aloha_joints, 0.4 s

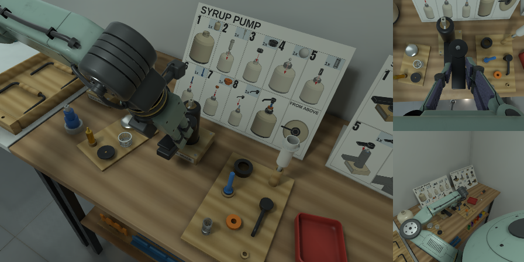R joints -36 111 72 120 -90 -96 88, 668 -176 179, 45 5 -89, 10 -99 0, 29. Torso joints 618. Camera 384 -428 589, 56 39 -73, 62 -78 5
[-0.629, 1.932, 1.251, 2.093, -1.568, -1.675, 1.540, 0.25, 0.618]

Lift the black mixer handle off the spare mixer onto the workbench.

[-0.511, 1.899, 1.397, 2.254, -1.505, -1.624, 1.274, 0.00, 0.618]
